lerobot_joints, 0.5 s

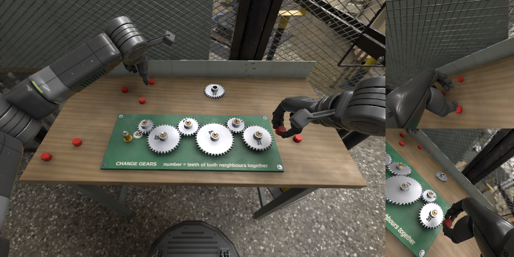R joints 66 75 -58 139 60 -76 53, 380 -247 91, 0 0 -100, 98 19 0, 16, tips 15 31 124, 24 62 125, 6 62 125, -10 43 56, -22 42 51. L joints 78 31 -67 91 39 -91 70, 608 167 90, 5 -1 -100, -94 -33 -5, 32, tips 15 -23 124, 24 -70 126, 6 -71 126, -10 -40 66, -22 -38 59. Torso joints 264. Base. Head 0 50. Camera 100 -1 482, 59 0 -81, 0 -100 0
{"right_j1.pos": 66.3, "right_j2.pos": 75.1, "right_j3.pos": -58.4, "right_j4.pos": 139.4, "right_j5.pos": 60.3, "right_j6.pos": -75.5, "right_j7.pos": 53.0, "right_grip.pos": 17, "right_thumb_x.pos": 15.4, "right_thumb_y.pos": 30.9, "right_thumb_z.pos": 123.6, "right_index_x.pos": 23.9, "right_index_y.pos": 61.7, "right_index_z.pos": 124.7, "right_middle_x.pos": 5.9, "right_middle_y.pos": 62.5, "right_middle_z.pos": 124.9, "right_ring_x.pos": -10.3, "right_ring_y.pos": 43.1, "right_ring_z.pos": 55.6, "right_little_x.pos": -21.9, "right_little_y.pos": 41.7, "right_little_z.pos": 50.6, "left_j1.pos": 77.8, "left_j2.pos": 31.5, "left_j3.pos": -66.9, "left_j4.pos": 91.0, "left_j5.pos": 38.7, "left_j6.pos": -90.5, "left_j7.pos": 69.8, "left_grip.pos": 34, "left_thumb_x.pos": 14.9, "left_thumb_y.pos": -22.9, "left_thumb_z.pos": 124.4, "left_index_x.pos": 23.9, "left_index_y.pos": -70.0, "left_index_z.pos": 125.8, "left_middle_x.pos": 6.0, "left_middle_y.pos": -70.6, "left_middle_z.pos": 125.8, "left_ring_x.pos": -9.9, "left_ring_y.pos": -39.7, "left_ring_z.pos": 65.6, "left_little_x.pos": -21.6, "left_little_y.pos": -38.4, "left_little_z.pos": 58.9, "t1.pos": 264.2, "forward.pos": 0.0, "left.pos": 0.0, "turn_left.pos": 0.0, "pan.pos": -0.1, "tilt.pos": 50.4}

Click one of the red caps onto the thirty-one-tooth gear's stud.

{"right_j1.pos": 67.3, "right_j2.pos": 65.1, "right_j3.pos": -60.2, "right_j4.pos": 136.8, "right_j5.pos": 55.5, "right_j6.pos": -81.3, "right_j7.pos": 56.8, "right_grip.pos": 1, "right_thumb_x.pos": 17.4, "right_thumb_y.pos": 52.5, "right_thumb_z.pos": 115.9, "right_index_x.pos": 22.0, "right_index_y.pos": 50.9, "right_index_z.pos": 120.8, "right_middle_x.pos": 5.5, "right_middle_y.pos": 51.8, "right_middle_z.pos": 119.6, "right_ring_x.pos": -10.1, "right_ring_y.pos": 42.5, "right_ring_z.pos": 55.6, "right_little_x.pos": -21.5, "right_little_y.pos": 41.7, "right_little_z.pos": 50.5, "left_j1.pos": 79.9, "left_j2.pos": 17.0, "left_j3.pos": -68.2, "left_j4.pos": 61.6, "left_j5.pos": 30.6, "left_j6.pos": -87.6, "left_j7.pos": 78.8, "left_grip.pos": 34, "left_thumb_x.pos": 14.8, "left_thumb_y.pos": -23.0, "left_thumb_z.pos": 124.4, "left_index_x.pos": 23.9, "left_index_y.pos": -70.0, "left_index_z.pos": 125.8, "left_middle_x.pos": 6.0, "left_middle_y.pos": -70.5, "left_middle_z.pos": 125.8, "left_ring_x.pos": -10.4, "left_ring_y.pos": -40.3, "left_ring_z.pos": 65.9, "left_little_x.pos": -21.4, "left_little_y.pos": -38.4, "left_little_z.pos": 59.0, "t1.pos": 263.8, "forward.pos": -0.1, "left.pos": 0.2, "turn_left.pos": 0.0, "pan.pos": -0.1, "tilt.pos": 50.3}
